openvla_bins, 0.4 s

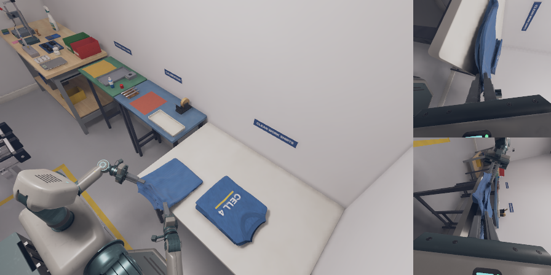R -241 394 1295, -30 -51 80, 18 -86 -48, 9. L -399 283 1394, 92 40 3, 36 -77 -52, 9. Base. Camera 1276, 0 -67 -74

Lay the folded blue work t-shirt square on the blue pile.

134 103 113 100 110 147 13 134 102 114 107 110 147 11 128 128 128
